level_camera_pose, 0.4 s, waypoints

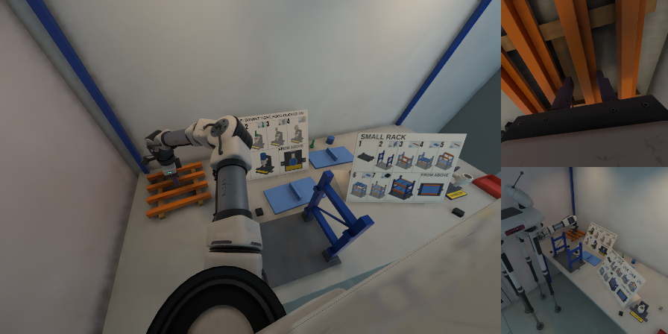R -346 603 503, 0 100 0, -38 0 92, 42. Base. Head -23 46. Camera 643, 0 72 70, 100 0 0
R414651376500600500462500592042 B500500500 E500500

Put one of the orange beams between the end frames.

R414650376501600500461500592002
